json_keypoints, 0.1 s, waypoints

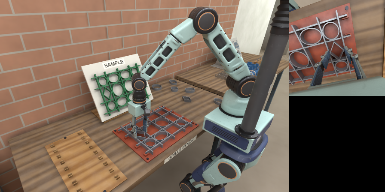R 321 379 50, 0 -1 -100, 0 100 -1, 57. Base. Camera -234 847 650, 66 -59 -48, -67 -75 0
{"arm": {"points": [321.4, 380.7, 169.5, 321.4, 340.7, 50.0, 321.5, 418.0, 49.1]}, "base": [0.0, 0.0, 0.000]}

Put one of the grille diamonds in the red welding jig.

{"arm": {"points": [321.4, 380.8, 169.9, 321.4, 333.0, 50.5, 321.5, 425.4, 49.3]}, "base": [-0.5, 0.5, 0.000]}
